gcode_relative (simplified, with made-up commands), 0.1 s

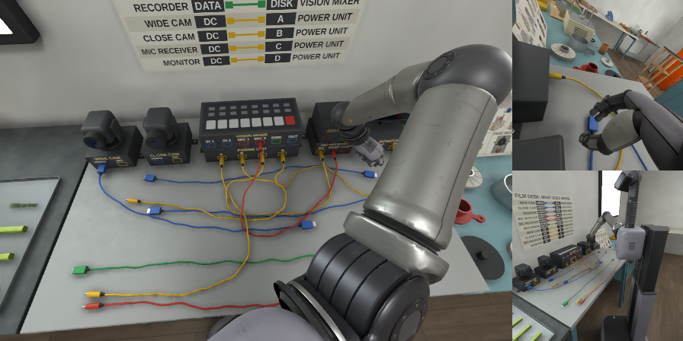R 275 -567 57, 10 -29 -95, -96 -29 -1, 29, tips 12 19 104, 20 60 105, 5 60 106, -8 34 55. Base. Head -34 56. Camera 109 -42 626, 46 -31 -83, -56 -83 0

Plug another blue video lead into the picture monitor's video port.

G91 G1 X-1.5 Y0.4 Z1.6 A1.1 B-0.5 C-5.2 S28.7
